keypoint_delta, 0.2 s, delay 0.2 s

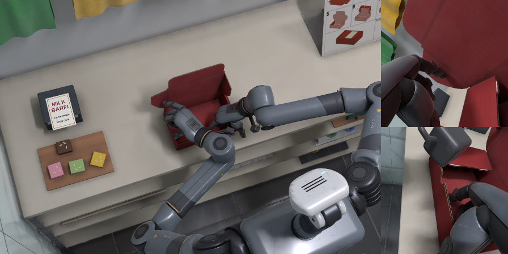R 234 1759 633, 9 97 -23, -97 14 20, 72, tips 17 -12 122, 29 107 123, 6 44 75, -13 40 66. L 47 1678 640, -56 80 23, 51 55 -66, 62, tips -4 5 121, 29 -105 123, 6 -44 75, -13 -40 66. Base. Camera 1779, 6 94 34, 100 -6 0

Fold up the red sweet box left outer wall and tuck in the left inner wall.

R496525501507490498540501490t500500500i498483504m500500499r500500501 L501520504514512497490487516t531527493i500501500m500500500r500500500 B500500500
